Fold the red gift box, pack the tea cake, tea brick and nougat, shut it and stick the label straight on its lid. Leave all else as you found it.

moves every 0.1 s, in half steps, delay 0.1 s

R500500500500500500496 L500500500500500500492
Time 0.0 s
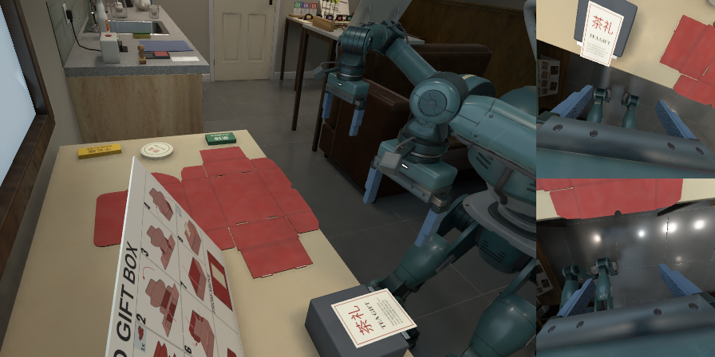C533 R556588459501600500453500588110e595538522 L562585359500600500452500588110e622547317

R496512511 L498496537520492500500
R492532526500500500492 L493486596551480501485
R487546536 L490472629569468497500
R488548538500500500496e513540520 L490456631574464492493
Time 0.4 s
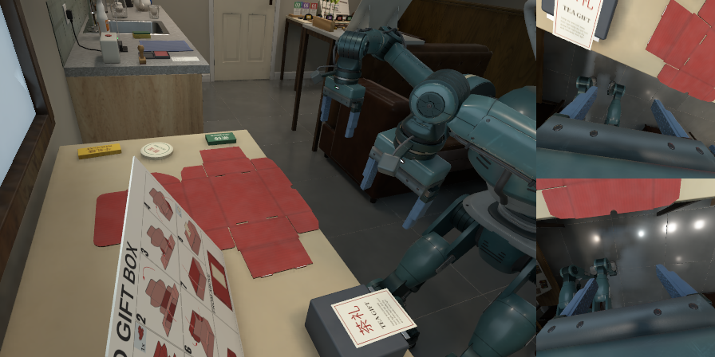C533 R555593463501600500452500588101e596546526 L561582376498595530441475577095e621552317

R489546535 L492440619573462486500
R489544533500500500495 L489426609572462482494
R488540529 L484416596571460476500
R486536521500502500495 L481408582569460470493
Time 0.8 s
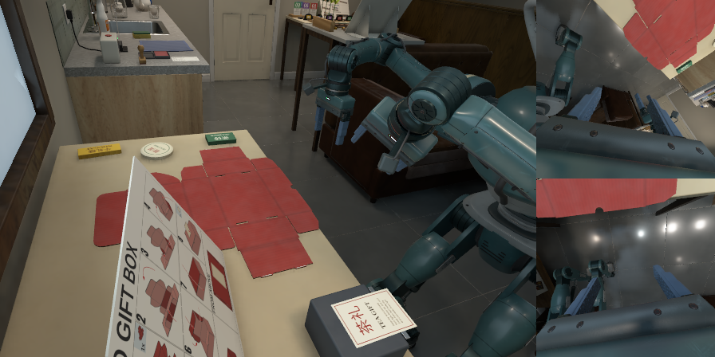C533 R553602469501600500452501588092e599547528 L559570397495572569422454543082e619558318

R489526507 L475404565568462466500
R490516494498500500496 L470402550566462465494
R490506482496500499500 L465402534563462461500
R490500474496500499495 L462404521562464457494
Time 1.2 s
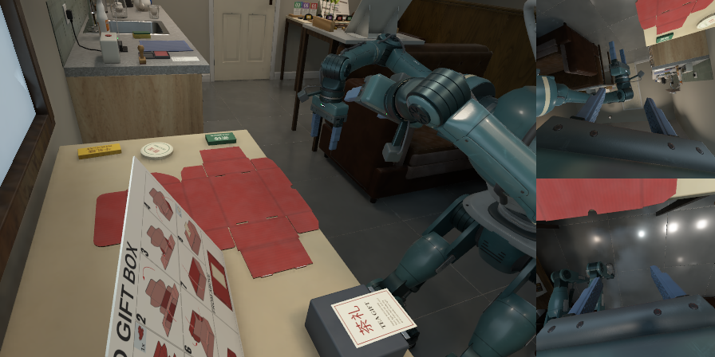C533 R550607470501600499453502588083e599548528 L553549410485535593406467497068e617564320

R492494465498498498500 L455412508561466454500
R493490459497498497500 L452418496559468454500
R494486456495500497496e431648468 L448428485557470453494e505496497
R494482452495502497500e431630450 L443436476557470451500
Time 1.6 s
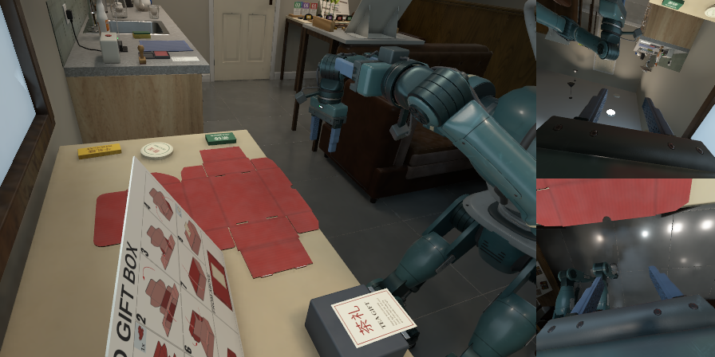C533 R548605461503600495452506588074e587570524 L543529410465497594407514466056e616566321

R494476444496500499496e433580437 L443446465556470449494
R495476442495500497500e445530447 L443456457558472446500
R491478443495500497496e453504453 L441470454557474444494
R489478443e455492455 L442482451555474445500
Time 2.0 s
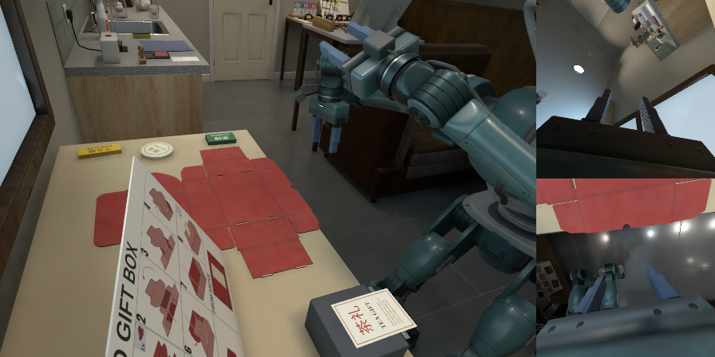C533 R547600450504600492453509588067e577581515 L532520403445480581427558464046e618563319

R487480441496500499497e459488456 L444496449553474443500
R485482442496500499500e464488459 L447508446553476443500
R484484444496500499497e465488454 L444526431553472443500
R481486443498500498500e467490454 L434548404549464442500
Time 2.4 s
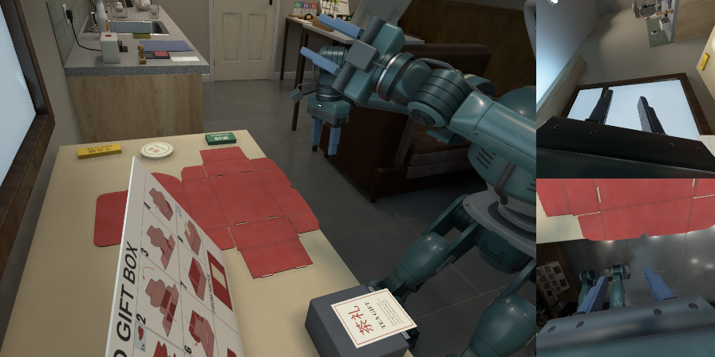C533 R544596438505599490453511587060e568578505 L520520392423480561464592485044e622549317

R479486441498498498500e470484456 L433562382544458441500
R477488444e472472457 L443572373543456443500
R478490446498500500496e478468464 L458580376541456446500
R476490446e479468462 L471584377542456448500
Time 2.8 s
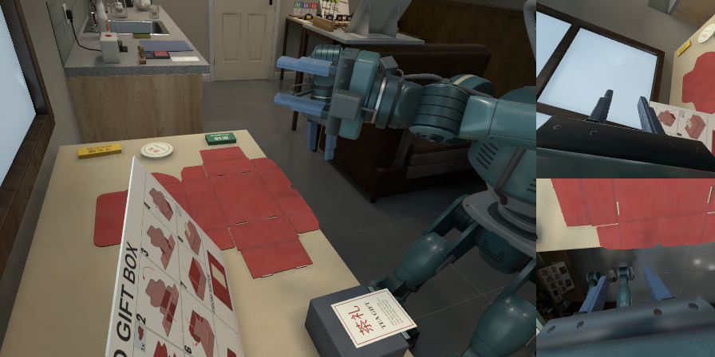C533 R539593424506599489452512587056e560573493 L505536364404505527510598518044e629527323

R480492457498500500500e485476470 L482564402534464460500
R489498478e493486485 L493532450518480478500
Le501494514
L501502506500500498500
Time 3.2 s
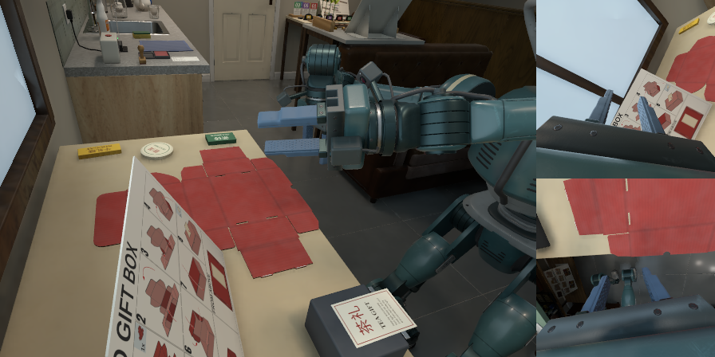C533 R536592418506599489452513587056e558569488 L503545350403520512523590536044e629520330

R502498500 Le499508486
hold
Le498512484
Le497520478
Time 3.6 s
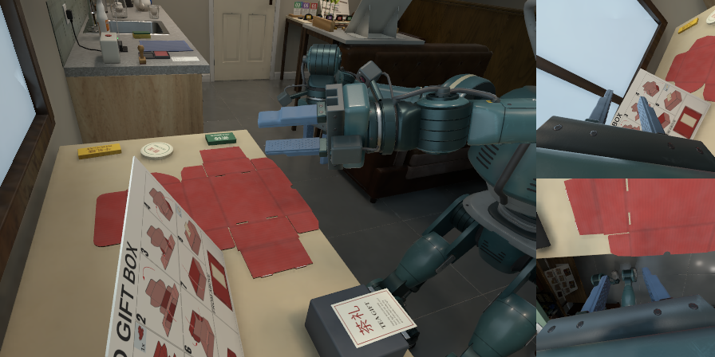C533 R537592418506599489452513587056e558569489 L503545350403520512523590536044e629522329

Le496524474
Le496526474
L500500500e495532470
Le493536471
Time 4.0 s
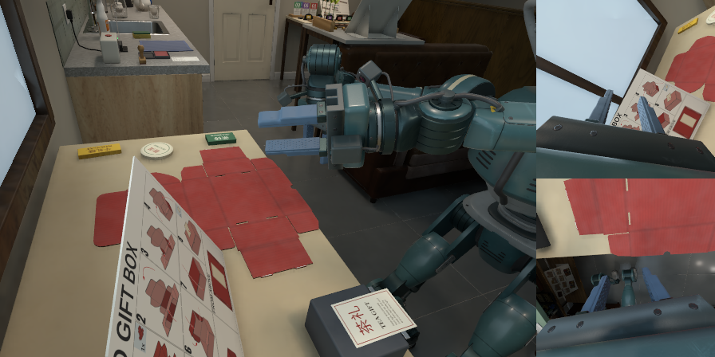C533 R537592418506599489452513587056e558569489 L503545351403520512524590536044e628528322

Le492542471
Le490546474
L500502498e490548475
Le489552478
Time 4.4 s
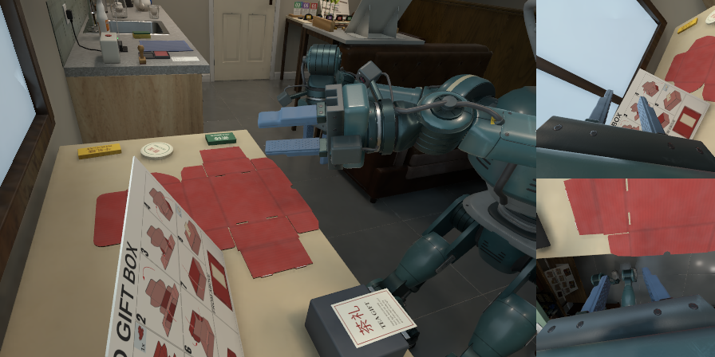C533 R537592418506599489452513587056e558569489 L503545351403521512524590536044e627537316

Le488556482
R498500498500500498497 L499502496502498500500e485552489
R490498482e495490485 L501530459515482484500e493540489
R481494459e489474468 L507566412533464466500e498518492
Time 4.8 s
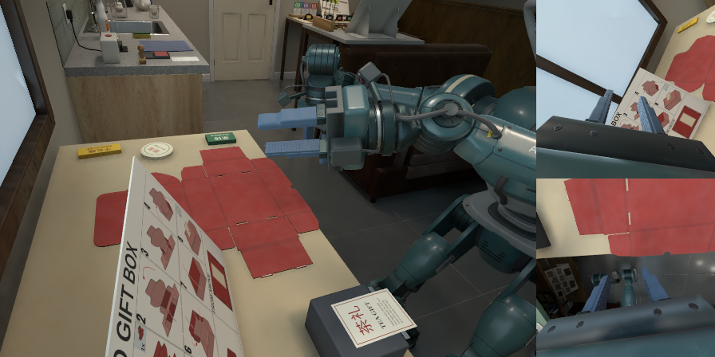C533 R536592418507599488452514587053e558569488 L503546350403522511524589538044e625546314

R476492446e487462458 L520586389545454455500e505514487
R473492444498500500500e488466456 L532586395545450455500e505512487
R482496463 L526558433530466469500
L511524475511486487500
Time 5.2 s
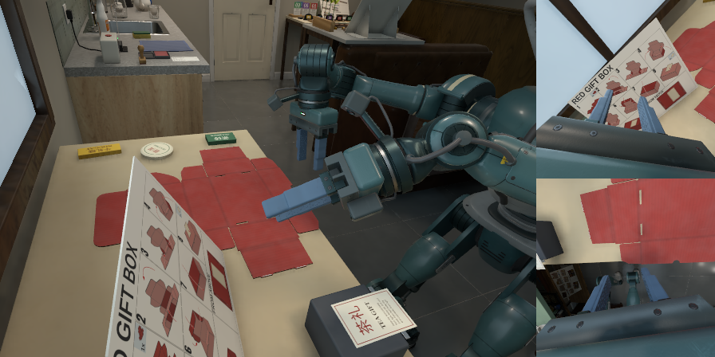C533 R531590407507599488452514587053e555563480 L508563328414550491530564571044e626550311

R498500498 L502504498
hold
R500500498500500500497 L500500498502498498500
R490498482 L518526471515482484500
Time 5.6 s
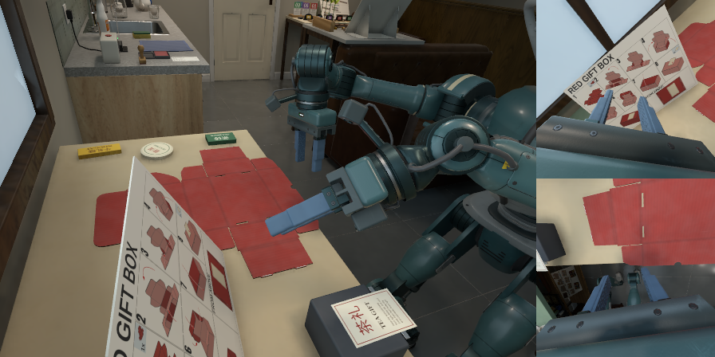C533 R531591406507599488452514587050e555562478 L509564326416553490530560574044e625550311

R479496462 L544558439532462468500
R472496447 L565574422542450460500
R469496445500500502497 L577572430546446457500
R470496447 L585562442545444455500e510500490
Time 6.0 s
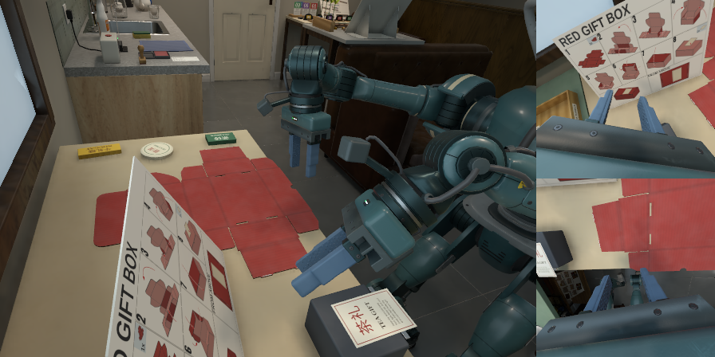C533 R525590396507599488452514587047e553561467 L521578312438577484513530594044e627552308

R472496447 L590554453545444455500e508498492
R471496445 L595542465545446455500e508502490
R469496445500500500496 L599532476545446455500e508504488
R469496445 L600518488545446453500e508500492
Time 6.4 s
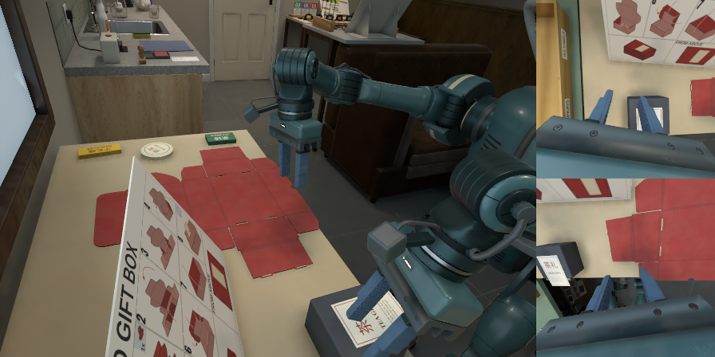C533 R519589385507599488452514587043e553558452 L541587304471596495478498598044e630553305

R472496447 L599508494543448454500
R482496465 L567500499530466467500
R493498487 L527500502
hold
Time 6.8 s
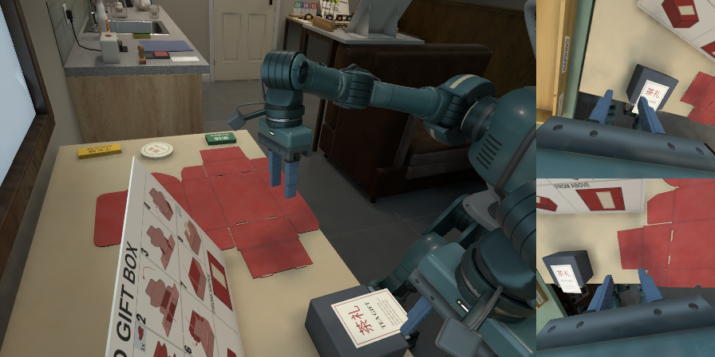C533 R515588377507599489452513587043e555555441 L555588303493599512453486587044e631553304

L500500502500500500500
hold
L500500498
R500500500
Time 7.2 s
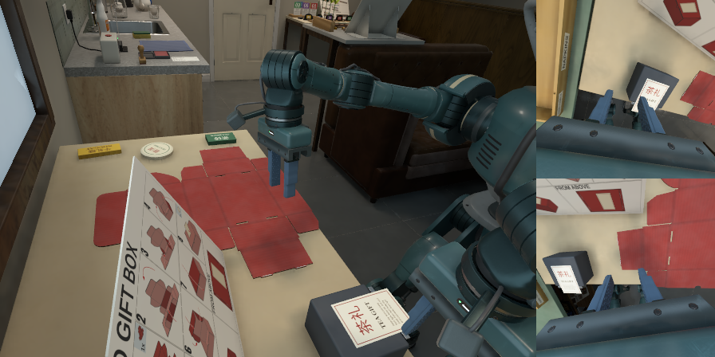C533 R515588377507599488452513587043e555555441 L555588304493599512453486587044e631553304

hold
B500498500
B501495499
B503491498
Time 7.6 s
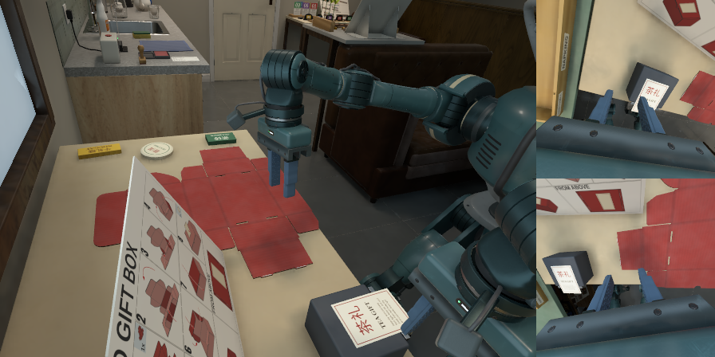C533 R514588378507599488452513587043e555555442 L554588305493599512453486587044e630553305

B504487496
B505483496
B506479495
B507476494
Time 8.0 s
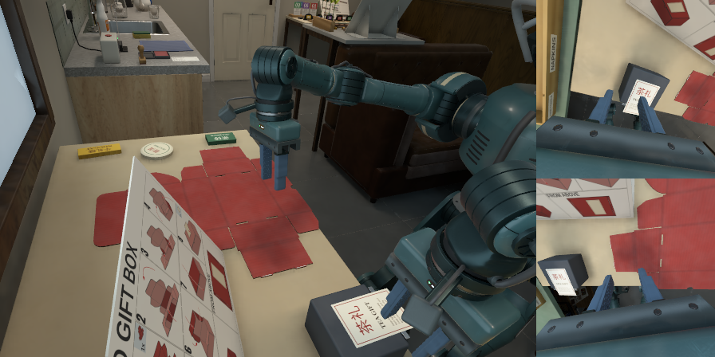C533 R509588385506599488453513587043e550555448 L548588311493599512454486588044e624553310

B508473493
B509470493
B510467492
B510466492
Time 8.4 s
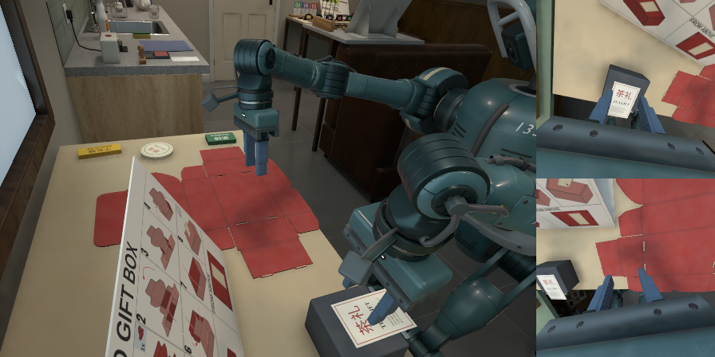C533 R499588398506599488455513588043e541555460 L536588323494599512456486589044e612553321

B510464491
B510463491
B511461490
B511461491
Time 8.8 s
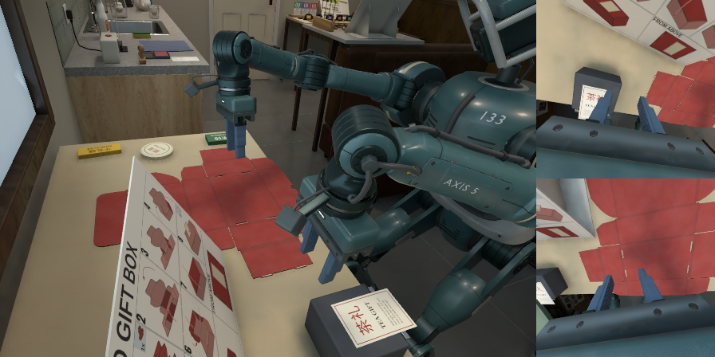C533 R488588412506599488457514589043e534555472 L524588337494599512458486590044e602553331

B511461491
B511462491
B511463490
B511465491
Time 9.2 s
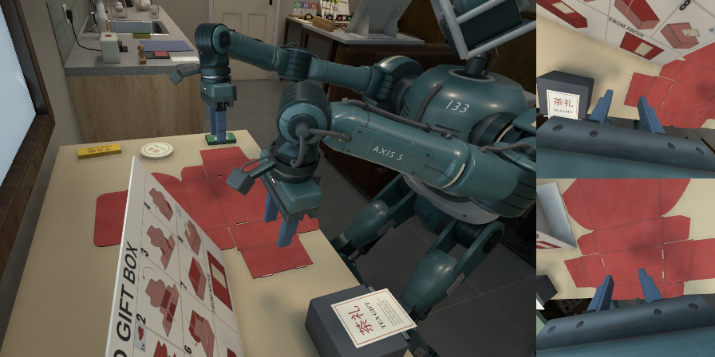C533 R476588430506599488460514591043e523555488 L510588353494599512460486591044e587553345

B510466492
B509468492
B508471493
B508474494
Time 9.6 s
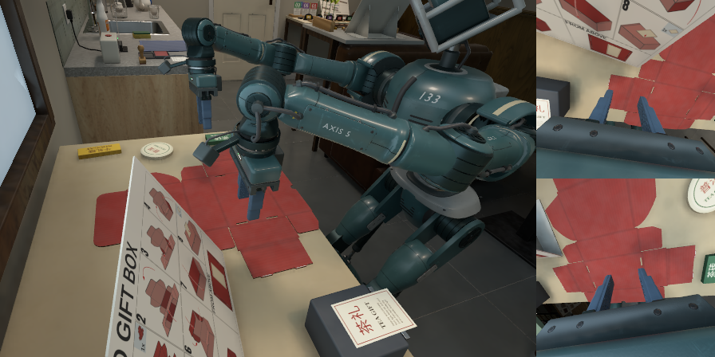C533 R465588447505599487462514592043e512555506 L497588370495599513463486592044e572553361

B507477495
B506480495
B504484496
B503488497
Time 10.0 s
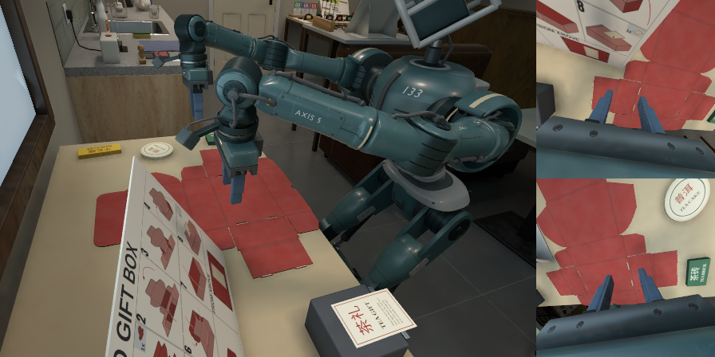C533 R460588456505599487464514592043e508555513 L490588378495599513464486592044e566553367

B502493498
B501497499
hold
hold
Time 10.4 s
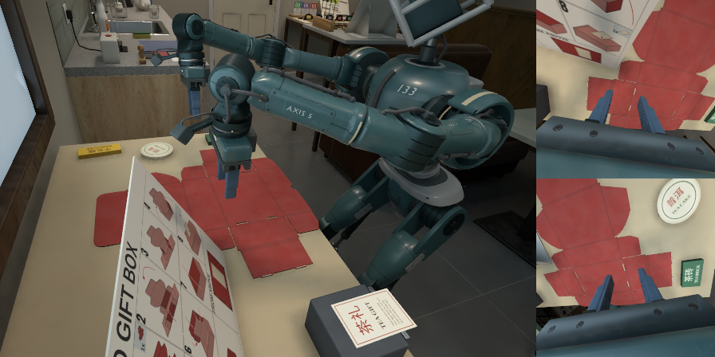C533 R458588459505599487464514592043e506555517 L488588381495599513465486593044e563553371

hold
hold
R499540504 L501540506
R500582508 L500580510
R498602511 L501598512
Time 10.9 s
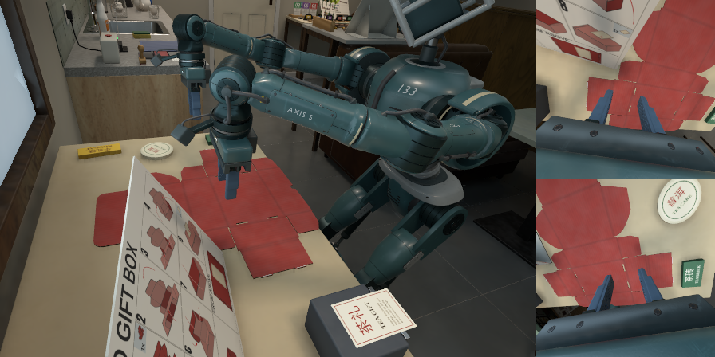C533 R458594459505599487464513592043e506560520 L488594381495599513465486592044e564558368

R500598508 L501594514
R500596508 L503594512
R498592509e503540522 L501588512e503534493
R499558506 L500554508e502516498
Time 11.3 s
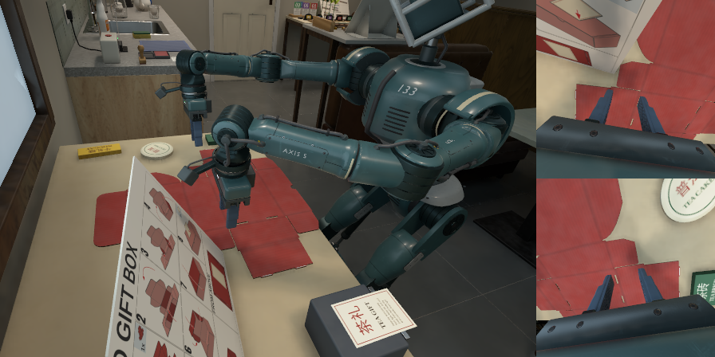C533 R458612461505599487464514592043e505569523 L488612384495599513464486592044e565566366

L500518502e502506500
hold
hold
R500534498500502500500 L500532502
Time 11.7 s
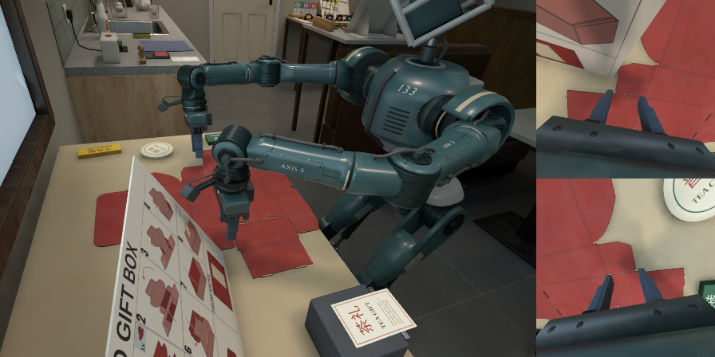C533 R458620462505599487464514592043e505572525 L488619385495599513465486592044e565568366

R502564498 L500560502
R502564500 L500562502
R500542500 L498540500
R500520500 L500520500
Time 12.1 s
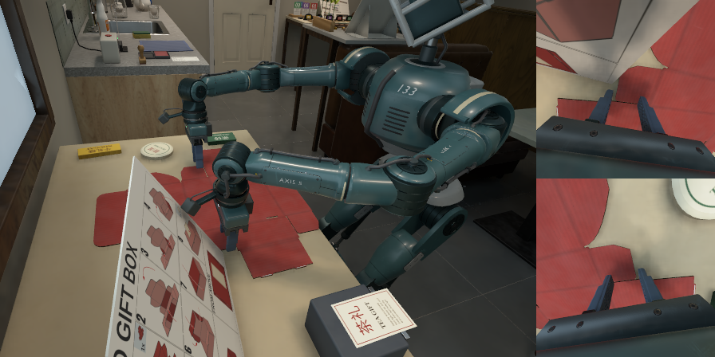C533 R458630461505599487464514592043e506577525 L488628385495599513464486592044e566573366

hold
hold
R503506495 L499508504
R504506491 L496506509
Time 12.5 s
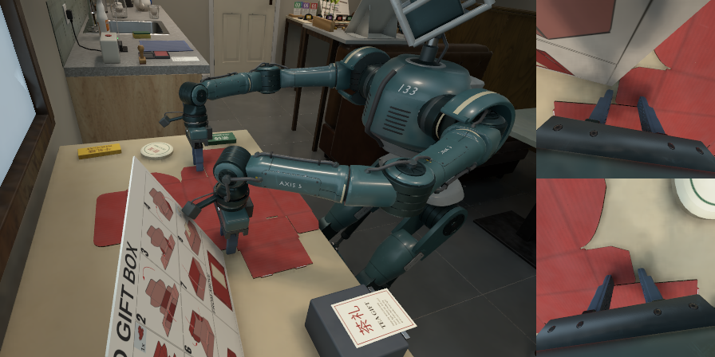C533 R458631461505599487464513592044e506578525 L488629385495599512464487593045e565573367

R508504482 L494504518
R510504473 L490504527
R508504480 L493504522
L494504518
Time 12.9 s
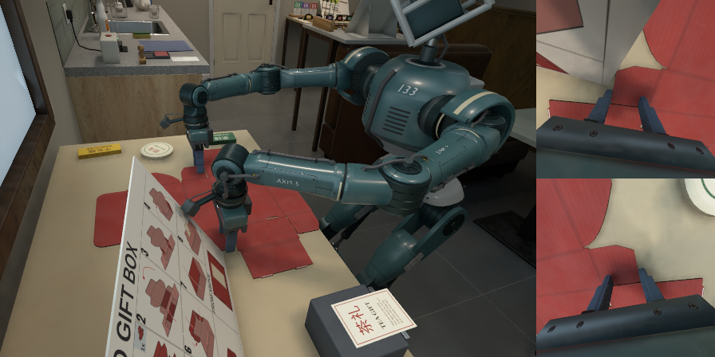C533 R459631459504599489465512593046e506578523 L488629386495599511464488592047e564573368

hold
hold
R505492487 L494492518
R507480486 L494480518
R508466482489498496500 L492466520511502504500
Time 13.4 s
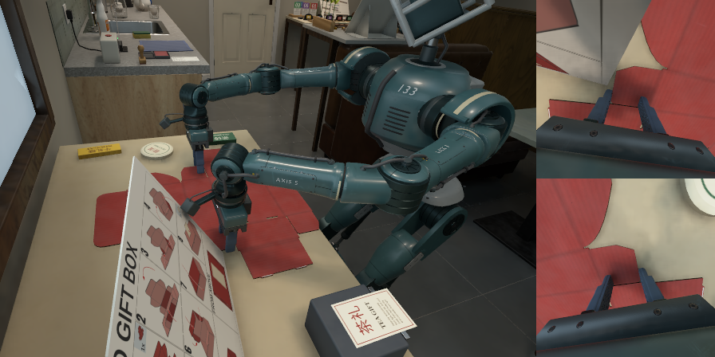C533 R459630459504599489465512593046e506577523 L487629387496599511464489592047e564573368

R511458475483498496500 L493458524518502506500
R512458469478498493500 L488458531523500509500
R514460462475498491500 L486462540525500509500
R519468449473498490500 L481468553527502510500
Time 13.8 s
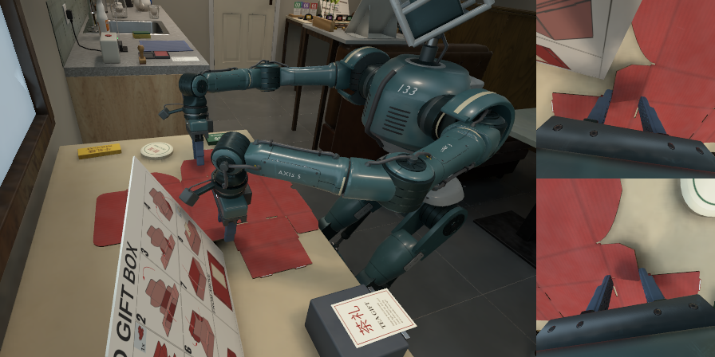C533 R460623458507598482465519592046e505575524 L487621388493598518464481591047e565571367

R518472451475502491496 L480472549525500509496e495500505
R522480444482502494500 L480478556516500507500e485498516
R523494439491500496493 L476494559509500504491e479500525
R520516444 L478516556e476508530
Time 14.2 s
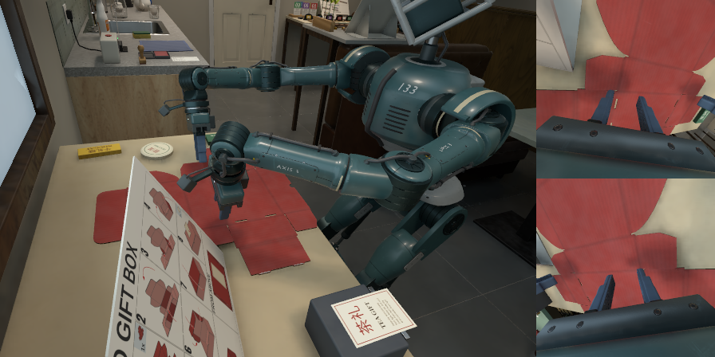C533 R465617444513593466466537587035e506576520 L482615402487593534466464587036e562572371

R518526451500500500496e503506469 L480528548500500500495e482510531
R514544462e505510476 L486542538500500500500
R510550471e506520480 L490550529
R505542485 L495542515
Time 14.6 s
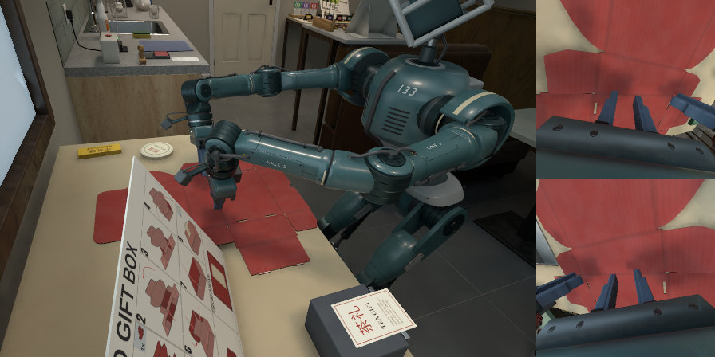C533 R469624435514593466466537587028e507579514 L478622411487593535467463587028e558575376

R501524496 L497524505
L500510500
R500504500
hold
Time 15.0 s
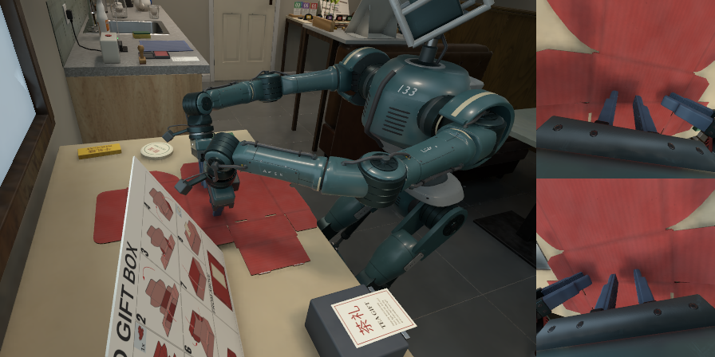C533 R469629434514593465466537587028e507581513 L477627412487593535467462586028e558577377

hold
R488476538502500502505 L507474478496500499505
R474454575507500503512 L516454453491500498512
R466458596509502504500 L525460429489500496500
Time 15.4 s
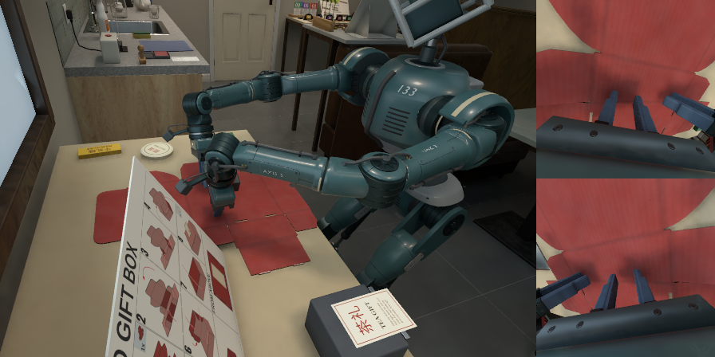C533 R467626439513593467466536587037e506579518 L478624409487593533466464587037e560574374

R467482593511500504503 L530482415489500494504
R465500594513500503500e498486548 L535500408490500494500
R468510587511500504500e499488543 L534510415491502496500
R480522556 L522524444
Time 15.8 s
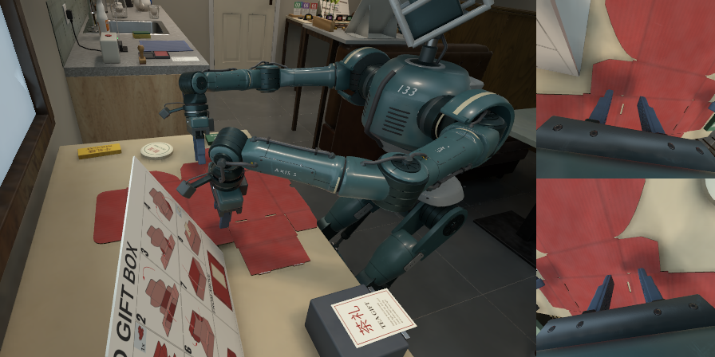C533 R460622459510596474466527590043e506576529 L485620391490596526465472590044e566572366

R491534523 L509534477
R497536503 L501536496
R502530498 L498530502
R501516496 L499516504
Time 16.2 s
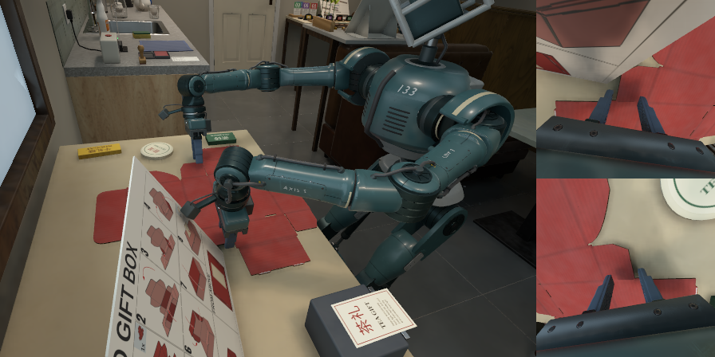C533 R458628464509597476466526590043e506578531 L487626386491597524466474590044e567575365

hold
hold
hold
R505502493 L495502507e498490502
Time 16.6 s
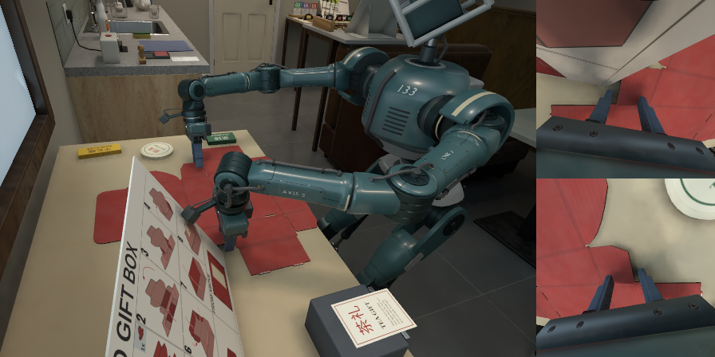C533 R458630463509597476465526590043e506579530 L487628387491597524466474590044e567576365

R507502484 L493502516e492494508
R508502480 L493502522
R506502482 L492502520
R507502484 L494502518
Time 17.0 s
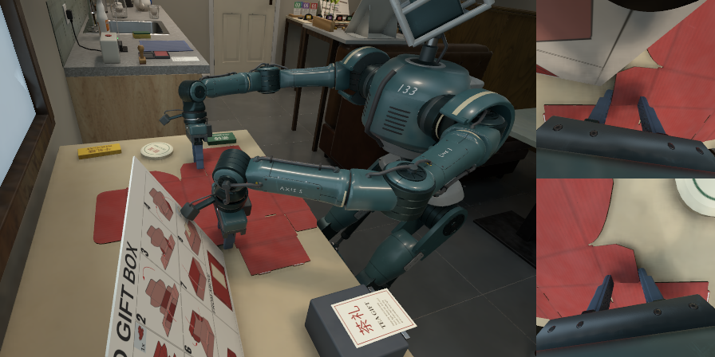C533 R459630461509597476466525590045e506579529 L486628389491597523465475590046e566575366

hold
hold
R507492484 L494494518
R506484482 L494486520
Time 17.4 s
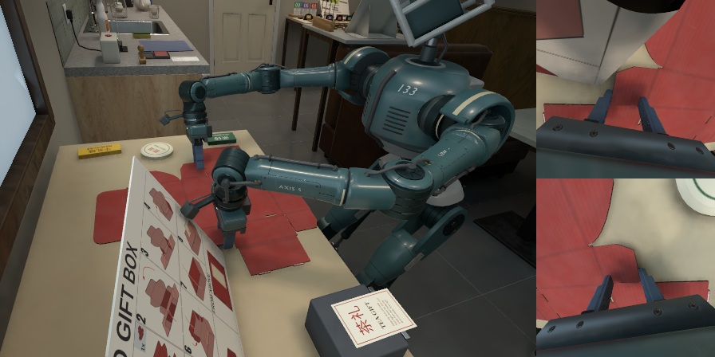C533 R459630461508597477466524591046e506579529 L486628389492597522465476591046e565575367

R508478480 L493476522
R509476477 L491474525
R510474473493498497500 L490474527507500503500
R512474471491498496500 L490474529509500504500
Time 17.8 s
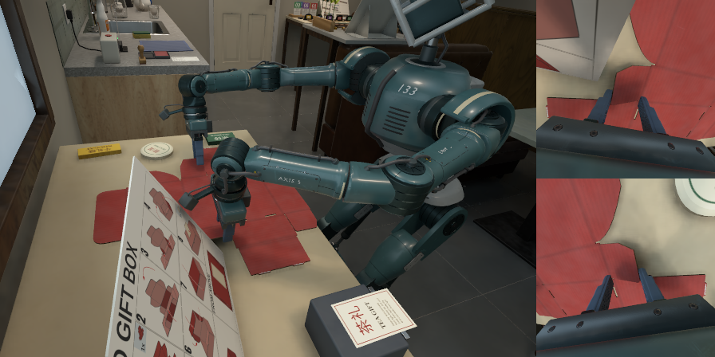C533 R459625460508597478466524591046e506577528 L486623390492597522465476591047e565573367

R512474471489500496500 L488474531511502504500
R509472475489500496500 L489472525511500504500
R513472466487500495500 L485472536513500505500
R516474453487500495495 L481476545514500507495
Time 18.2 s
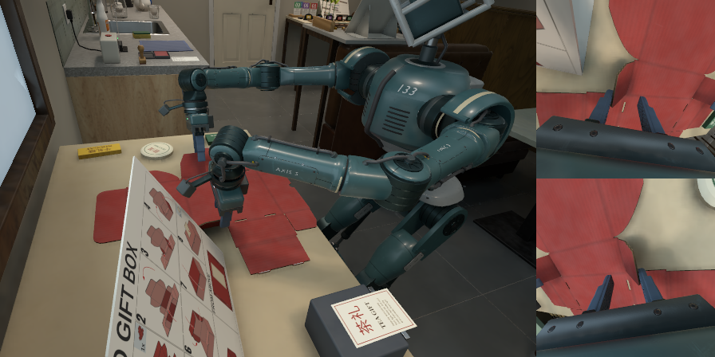C533 R462619454511595471466532589044e505576526 L483618396489595529466469589044e564572368

R519486447489500496500 L479488554509500504500
R520500444496500499493 L479502554504500501491e481496527
R519520449e504504470 L481518551
R516530453500500500496 L483530545500500502496
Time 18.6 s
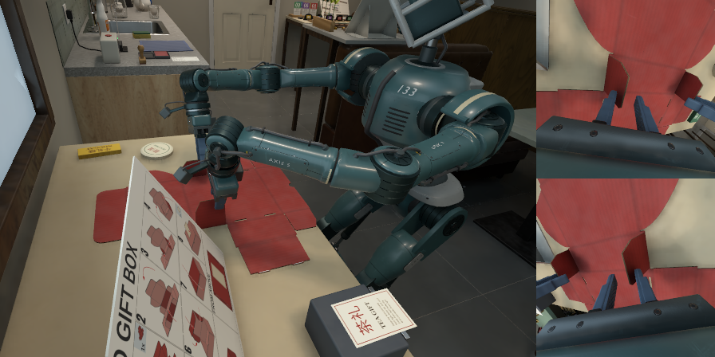C533 R466618442513593466467537587032e506577519 L479617408487593535467463587032e559571374

R513542464 L487542536
R510550473 L492550526
R503542487 L495540513
R501524496 L499524504
